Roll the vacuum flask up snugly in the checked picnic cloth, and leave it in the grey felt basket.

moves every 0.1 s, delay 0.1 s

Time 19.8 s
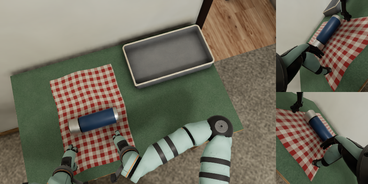C571 R485749277498600505456495590051t513509605i517572606m503573606e565703283 L442749265500600505511505401045t513489605i518432605m504432605e376684221

R501513495501500500500t500499500i500501500m500499500 L501513495
R501511496t500499500i501500500m500498500 L500511496500500500500
R501509497 L501510497
R500509498i500499500 L501509499
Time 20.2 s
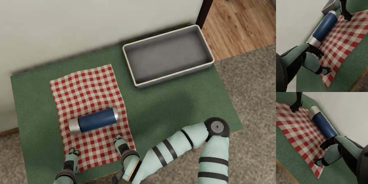C571 R485756276498600506456494589045t513511605i518569606m503569605e564708283 L443756263499600506510506401045t513489605i518432606m504432605e376689222

R500509499 L501508500
R500508499 L501508499e502505503
R501505499 L500505499
R501505500
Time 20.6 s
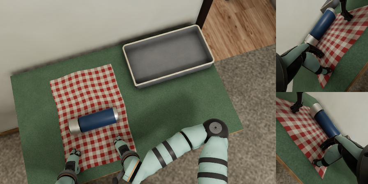C571 R485758275498600506456494589044t512512604i518568606m503568605e564710283 L443758263499600506510506401044t512488604i518432606m504432605e377690223

hold
hold
R500504501500500500500t500503501i500496500m500496500 L500504500500500500500t501497501i500504500m500504500
R500504501499500500500t500504501i500495500m500495500 L500504500498500500500t500496501i500505500m500505500
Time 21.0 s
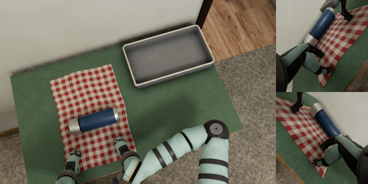C571 R485758275498600505456495590044t513512604i518568606m503568605e564710283 L443758263499600505510505401043t512488604i518432606m504432605e377690223

R500504501498500499500i500495500m500495500 L499503501498500500500t501496500i500505500m500505500
R500504501498500499500t500504500i500494500m500495500 L499503501498499500500t501496500i500506500m500505500
R500503501498500499500t500505500i500494500m500495500 L499503501498499500500i500506500m500505500
R501503501498500499500i500494500m500494500 L500503501497500500500i500506500m500505500
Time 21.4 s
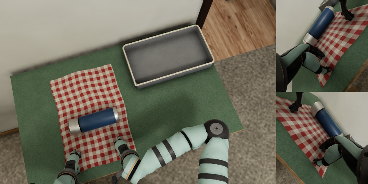C571 R485759275500600501456500590037t512513605i518562606m503562605e564709283 L443759263500600501511501401036t512487604i518438606m504438605e377689223

R501503500497500499500t500505500i500494500m500495500 L500503500497500499500t500495500i500506500m500505500
R501503498497500498500t500505500i500494500m500495500 L500503498497500499500t500495500i500506500m500505500
R502503497499500499500t500505500i500493500m500495500 Lt500495500i500501500m500505500
R502504497501500501500t500505500i500498500m500494500 L500503497501500501500t500495500m500505500
